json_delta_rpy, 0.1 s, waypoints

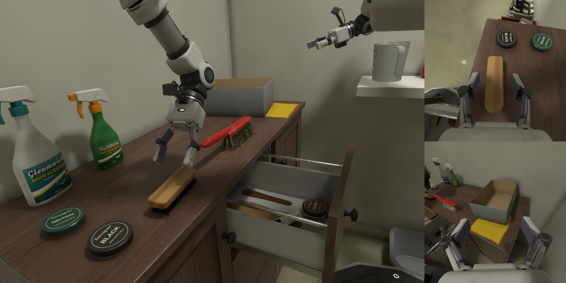R 638 -60 1059, 23 93 -29, 97 -25 -4, 96. L 150 580 906, -60 44 -67, 60 80 -1, 62. Camera -370 594 1153, 91 -18 -38, -24 -97 -10

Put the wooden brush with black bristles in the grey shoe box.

{"right": {"position": {"x": 0.0, "y": 0.8, "z": 0.0}, "rotation": {"roll": 0.1, "pitch": 0.0, "yaw": 0.0}}, "left": {"position": {"x": 0.0, "y": 0.4, "z": 0.1}, "rotation": {"roll": 0.2, "pitch": -0.3, "yaw": 0.1}, "grip": 0.69}}
